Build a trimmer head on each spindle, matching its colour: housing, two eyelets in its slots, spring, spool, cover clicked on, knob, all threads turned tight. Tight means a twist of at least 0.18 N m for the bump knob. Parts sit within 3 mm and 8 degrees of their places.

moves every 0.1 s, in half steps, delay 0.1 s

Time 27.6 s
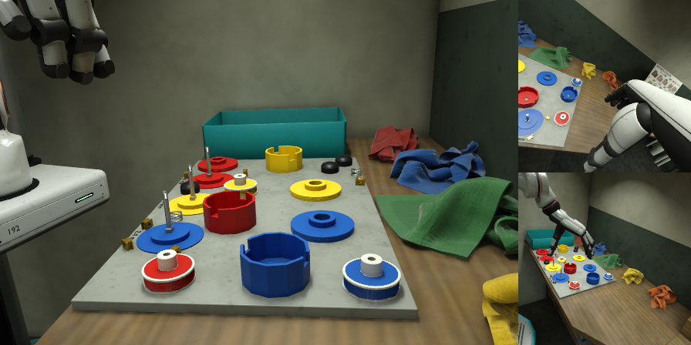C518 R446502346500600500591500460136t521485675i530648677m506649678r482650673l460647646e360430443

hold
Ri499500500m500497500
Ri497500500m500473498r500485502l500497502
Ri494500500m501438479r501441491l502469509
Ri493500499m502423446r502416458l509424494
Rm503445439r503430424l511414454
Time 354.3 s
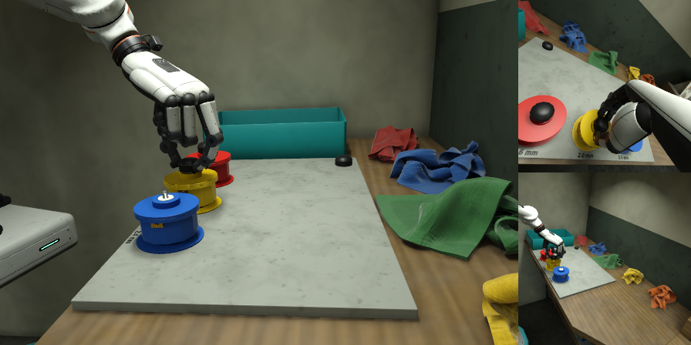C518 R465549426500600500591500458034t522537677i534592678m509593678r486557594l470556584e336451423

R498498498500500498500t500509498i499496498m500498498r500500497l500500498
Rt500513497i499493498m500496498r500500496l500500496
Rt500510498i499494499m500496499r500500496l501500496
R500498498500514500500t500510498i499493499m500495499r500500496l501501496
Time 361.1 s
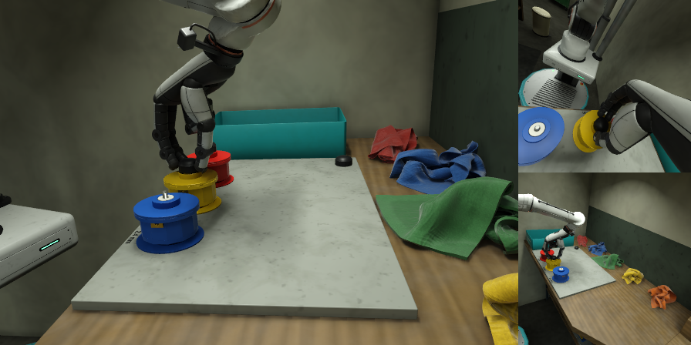C518 R465549425499600499421500562035t520536677i534592678m509593678r486559581l468559573e395464420

R498498500502422500500t501493500i500509500m500509500r500500504l500500503
R500498500500406500500t500495500m500508500r500499505l501499505
R500498500500398500500t500498500l501499504
R500500500498394500500m500501500r500499508l502497505
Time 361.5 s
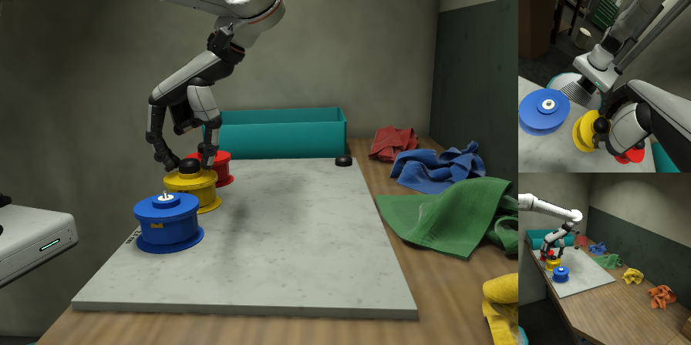C518 R465549425501600500401500517049t521530677i534600678m509601678r486558584l468558576e397466424

R500498500498390500500i499501500l501498505
R498496500498390500500r500500506l501499505
R498496498498388500500r500500503
R500498498498386498500l500500502
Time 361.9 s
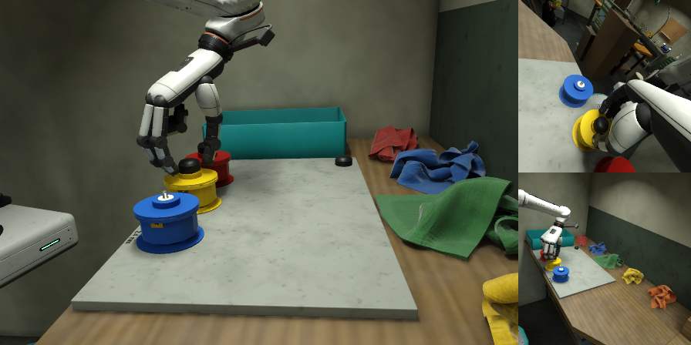C518 R465549425500600501427501432050t521531677i533602678m509602678r486557592l470556583e385460432

R500496500498388498500
R498496502498390498500
R498496500500392498500
R498496500500396498500
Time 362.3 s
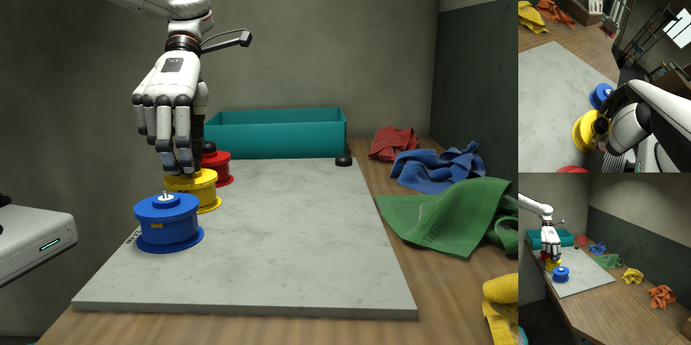C518 R466549425500600500492500400050t521531677i533602678m509602678r486557594l469555584e369454431

R498498500500400498500
R498498500500406498500t500505500i500496500m500495500
R496496501501416496500i500495500
R496496501501428496500t500505500i500495500m500495500
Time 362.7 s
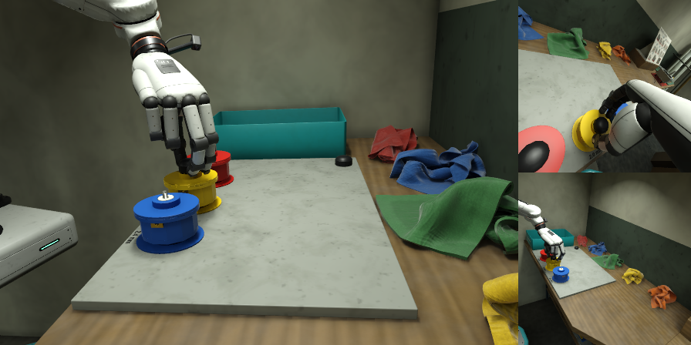C518 R466549425499600500569500428045t521533677i533600678m509600678r486557594l469556584e343451423

R498496498502438498500t500504500i500495500m500495500
R500496498502464498500t500504500i500495500m500495500
R500496498501488496500t500504500i500495500m500495500
Rt500499500i500495500m500494500
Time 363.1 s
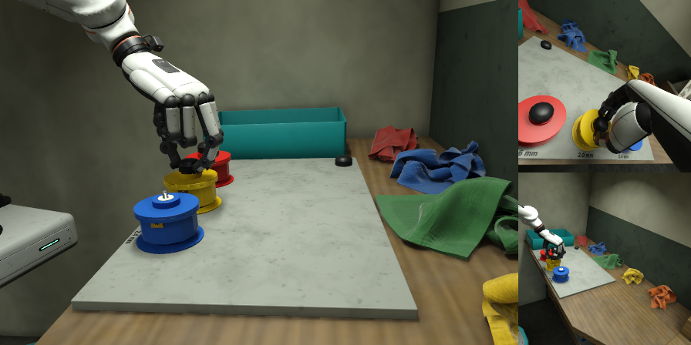C518 R465549426500600500590500457036t521537677i533594678m509594678r486557594l469556584e337451423

Ri500495500m500499500
R500500500500504500500t500506499i500498500m500498499
R498500500500528500500t501513498i500497499m500496498r500500497l501501497
R498500498500554500500t501518496i499495498m500493497r500500496l501501496
